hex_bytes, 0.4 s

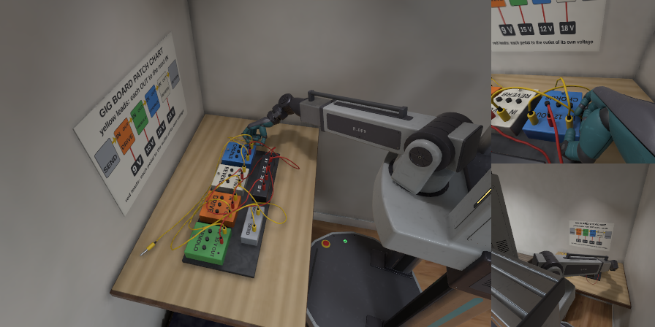R 17 824 893, -22 78 -58, -92 4 39, 10, tips 17 27 104, 17 69 105, 6 36 87, -9 31 78, -19 32 70. Base. Camera 902, -1 72 69, 100 1 0

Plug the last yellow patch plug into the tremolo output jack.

98A8334957B977B7F4E46800800800800800800800800800800800800800800800800800800
